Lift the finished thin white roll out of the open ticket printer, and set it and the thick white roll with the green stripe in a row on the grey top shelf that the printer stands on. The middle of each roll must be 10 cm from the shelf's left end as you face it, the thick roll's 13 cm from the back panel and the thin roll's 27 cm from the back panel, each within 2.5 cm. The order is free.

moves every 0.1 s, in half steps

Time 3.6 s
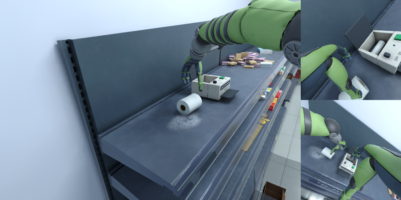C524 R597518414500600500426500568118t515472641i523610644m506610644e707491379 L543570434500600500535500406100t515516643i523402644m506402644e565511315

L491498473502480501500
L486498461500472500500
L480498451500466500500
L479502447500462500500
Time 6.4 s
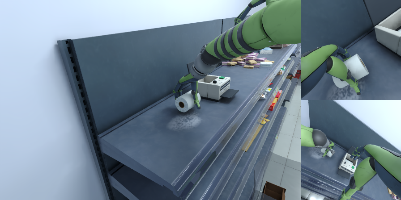C524 R597518414500600500426500568118t515472641i523610644m506610644e707491379 L534583418500600500568500426077t515509644i523417644m506417645e572503308

L423466450500496500500e464498459
L404486441
L395496436500496500500
L397496437500496500500
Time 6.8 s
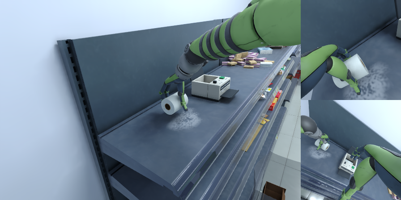C524 R597518414500600500426500568118t515472641i523610644m506610644e707491379 L517581408500600500569500428077t515509644i523417644m506417645e565503300

L398498435500494500500
L398496435
L397496437500496500500
L397496437500496500500
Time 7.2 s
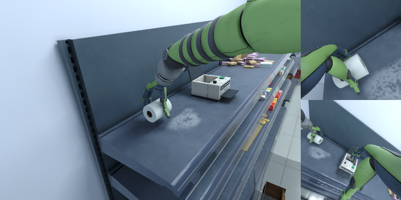C524 R597518414500600500426500568118t515472641i523610644m506610644e707491379 L501581397500600500571500430077t515509644i523417644m506417645e559504294

L397498437500494500500
L402502440t501481504m500510497
L413510445502496501500
L436522460
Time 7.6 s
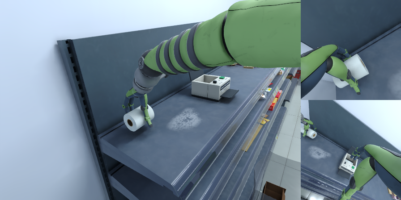C524 R597518414500600500426500568118t515472641i523610644m506610644e707491379 L481582385500600500573500432077t515509645i523417644m506417644e553507289

L465536476
L490538491
L501532498
L502518499
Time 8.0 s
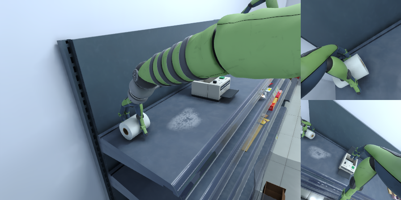C524 R597518414500600500426500568118t515472641i523610644m506610644e707491379 L478589383500600501573500432077t515509645i523417644m506417644e550509289

hold
hold
L502502499t501486503i499511498m500508498
Lt500495501i500504499m500503499
Lt500501502i500499500m500499500
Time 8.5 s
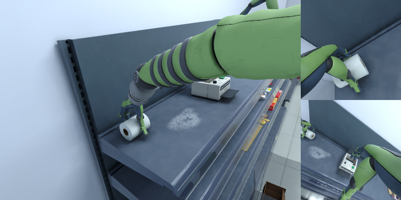C524 R597518414500600500426500568118t515472641i523610644m506610644e707491379 L478590383500600501573501432078t515509645i523416644m506416644e550509289

Lt500500501i500499500m500499500
Lt500503499i500498500m500498500
Lt500504497i500497500m500497500
Lt500506498i500493500m500493500
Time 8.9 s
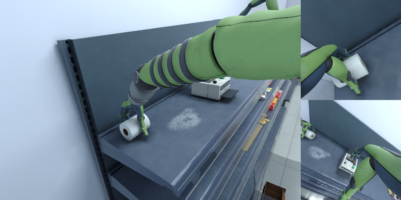C524 R597518414500600500426500568118t515472641i523610644m506610644e707491379 L478590383500600501573500432083t515512644i523414644m506414644e550509289

L502496499t500511498i500485500m500484500
L500486500t500510499i500486500m500485500
L499470502
L497442503t500502500
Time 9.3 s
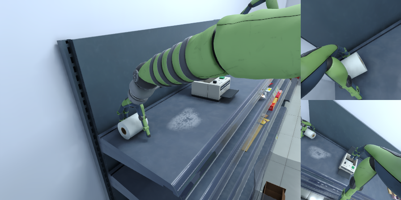C524 R597518414500600500426500568118t515472641i523610644m506610644e707491379 L478589384500600501573500432108t515522643i523399644m506398644e550509289

L495418505t501499500
L495402496t501498500
L498400483
L507410450
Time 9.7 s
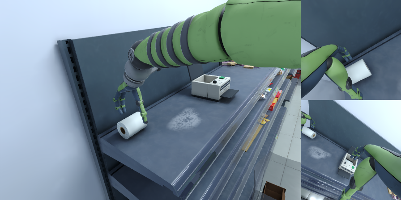C524 R597518414500600500426500568118t515472641i523610644m506610644e707491379 L477573383500600501573500432108t515521643i523398644m506397644e551508288

L518426418
L525438393
L528446383
L528450383
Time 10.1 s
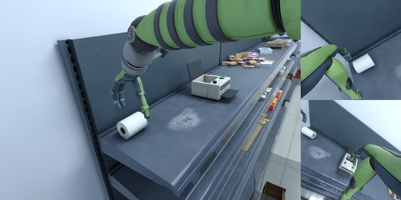C524 R597518414500600500426500568118t515472641i523610644m506610644e707491379 L481561367500600501573501432108t515521643i523398644m506397644e559500274

L528452383
L528452383
L528450383
L528450383
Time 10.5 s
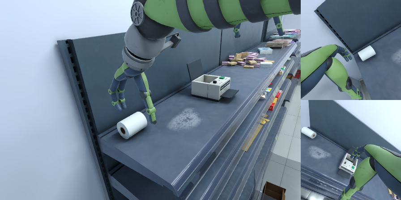C524 R597518414500600500426500568118t515472641i523610644m506610644e707491379 L486552346500600501573501432108t515521643i523398644m506397644e570495258

L527450385
L526452389
L525456401
L521468425
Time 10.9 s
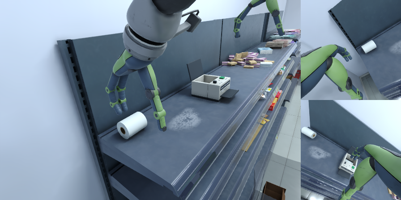C524 R597518414500600500426500568118t515472641i523610644m506610644e706491379 L490545328500600501573501432108t515521643i523398644m506397644e582492246

L514478450
L507488473498500499500
hold
hold
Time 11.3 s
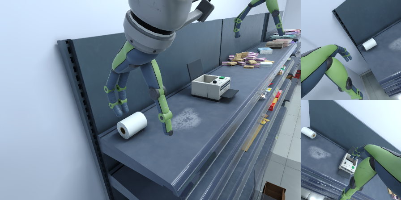C524 R597518414500600500426500568118t515472641i523610644m506610644e706491379 L492541319500600501573501432108t515521643i523398644m506397644e585492243

hold
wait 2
L504498501
L506498502
hold
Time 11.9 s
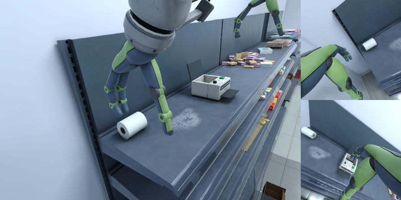C524 R597518414500600500426500568118t515472641i523610644m506610644e706491379 L492541319500600500573500432108t515521643i523398644m506397644e585492244

hold
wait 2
Ri499500500m499492500
Ri496500500m498462493
Ri494500500m499436469
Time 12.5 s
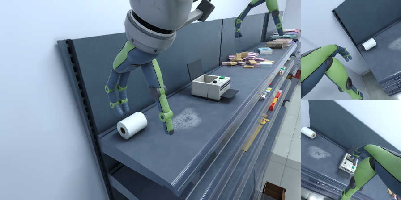C524 R597518414500600500426500568115t515472641i521610644m505594643e706491379 L492541320500600500573500432108t515521643i523398644m506397644e585492243

Ri494500500m501439444
Ri496500500m502467451
hold
Rm501498491
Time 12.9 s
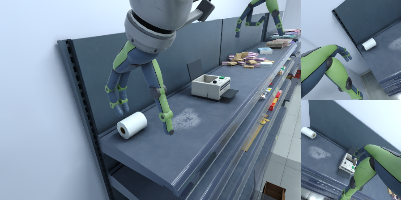C524 R597518414500600500426500568085t515472641i515610644m506534587e706491379 L492541320500600500573500432108t515521643i523398644m506397644e585492243

hold
R502500499t500503501i500497500m500500498
R501504502500498500500t500508502i500491500
R497508510500496500500t500511502i500488500
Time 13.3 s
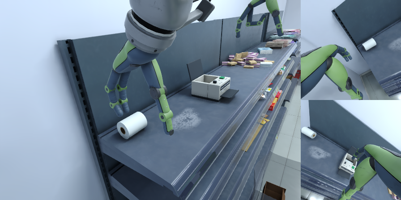C524 R597518414500600500426500568078t515476642i515606644m506533581e706491379 L492541320500600500573500432108t515521643i523398644m506397644e585492243

R492518521501490502500t500510503i500488500
R485528533501484502500t500511500i500488500
R479540546501480504500t500509500i500488500
R474548555501476504500t500506499i500488500
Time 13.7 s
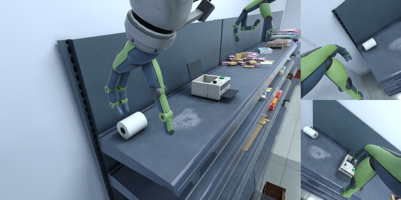C524 R594523419499600500421499561055t515491644i515589644m506533581e705491381 L492541320500600500573500432108t515521643i523398644m506397644e585492243

R471554560503474505500t500506501i500489500
R470556564503472505500t500508498i500495500
R470556564503470505500t500508499i500496500
R468556564500470506500t500506501
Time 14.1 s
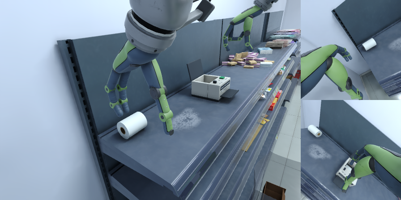C524 R588533431497600501411496546044t515497644i515579644m506533581e700491384 L492541320500600500573500432108t515521643i523398644m506397644e585492243

R470554564500472506500t500505501
R470556564503472505500t500501501i500498500
R470556564503472505500t500505501i500494499m500500498
R470556564503470505500t500499500i499500500m501500500
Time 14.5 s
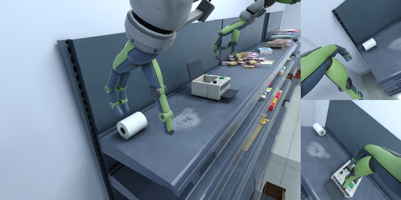C524 R582542441494600501405494532040t516501646i515577644m506534581e693493390 L492541320500600500573500432108t515521643i523398644m506397644e585492243

R468556564502470507500t499504500i500497499m500500499
R468556564503472505500t499501499i500503500m500500501
R470554562503472505500t499502500
R471552560503472505500
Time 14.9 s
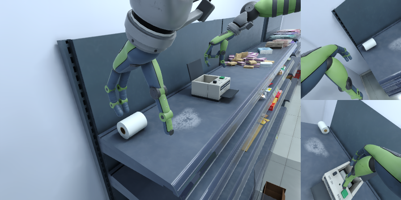C524 R576553453491600501401491514037t515503645i515576643m506534581e683497400 L492541320500600500573500432108t515521643i523398644m506397644e586492243

R475546553501476504500
R480540544501480504500m500499500
R485526531501486502500
R493518519501490502500
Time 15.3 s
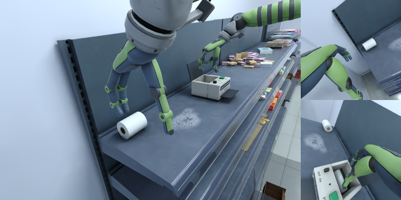C524 R570562463488599500401488498038t515503646i515577643m506534581e677503409 L492541320500600500573500432108t515521643i523398644m506397644e586492243

R496506507
hold
hold
R502498499
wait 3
R504496499
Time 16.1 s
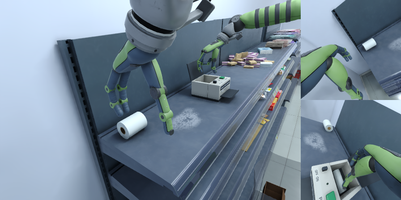C524 R569563464488599500401488496038t515503646i515577643m506534581e676504410 L492541320500600500573500432108t515521643i523398644m506397644e586492243

R505496497
hold
hold
hold
R500510500
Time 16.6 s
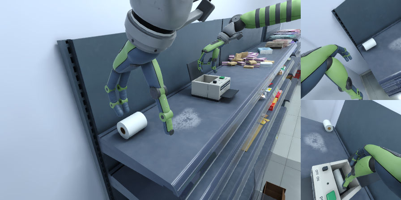C524 R570563464488599500401488496038t515503646i515577643m506534581e676504410 L492541320500600500573500432108t515521643i523398644m506397644e586492243

R498524501
R497548503
R497564503
R499576502
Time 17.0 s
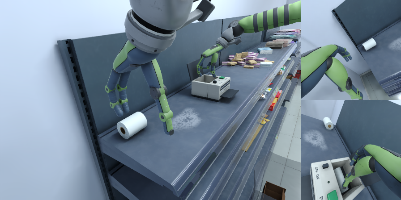C524 R569570465488599500401488496038t515503646i515577643m506534581e676506412 L492541320500600500573500432108t515521643i523398644m506397644e586492243

R501576498
R503564497
R502550499
R501538498
